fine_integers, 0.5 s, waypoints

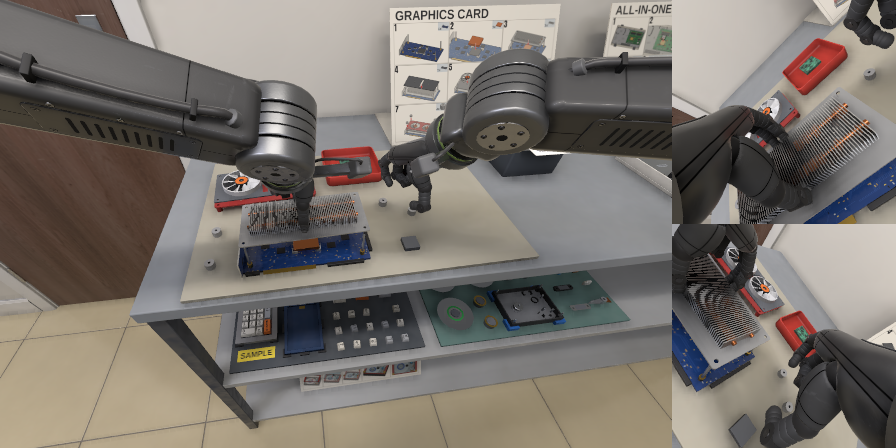R 464 -157 98, 0 0 -100, 94 35 0, 31, tips 13 9 91, 13 69 91, 5 36 62, -8 34 56, -18 33 50. L 472 -7 84, 0 -1 -100, -100 -1 0, 53, tips 13 -6 105, 20 -72 105, 5 -72 106, -9 -36 47, -18 -35 43. Base. Camera 134 -12 387, 70 -10 -71, -14 -99 0
46362,-15682,9818,-17922,-25772,-3,3076,1254,934,9079,1280,6913,9104,528,3627,6215,-832,3372,5563,-1754,3296,4997,47230,-674,8450,22308,-22083,89,5319,1310,-604,10474,1967,-7182,10521,465,-7185,10556,-872,-3596,4671,-1825,-3481,4297,0,0,0

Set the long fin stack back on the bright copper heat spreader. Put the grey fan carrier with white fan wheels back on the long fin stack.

46353,-15666,9822,-17922,-25774,-2,3097,1253,912,9046,1276,6925,9106,528,3628,6226,-836,3381,5502,-1737,3302,4953,47257,-591,7685,22265,-22246,-222,3836,1383,-2202,10372,1907,-6347,10532,505,-6338,10421,-901,-3540,4705,-1792,-3478,4305,17,1,0
